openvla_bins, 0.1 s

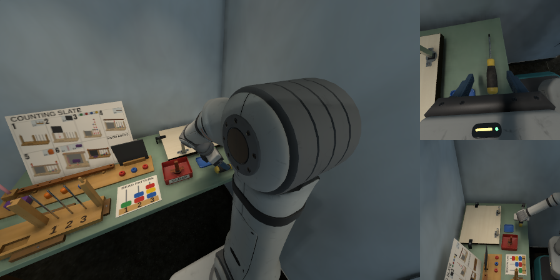R 57 96 642, 54 49 68, 40 56 -72, 75. Base. Camera 515, 0 -82 -58

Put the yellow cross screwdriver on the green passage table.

128 115 118 133 119 135 174 128 128 128
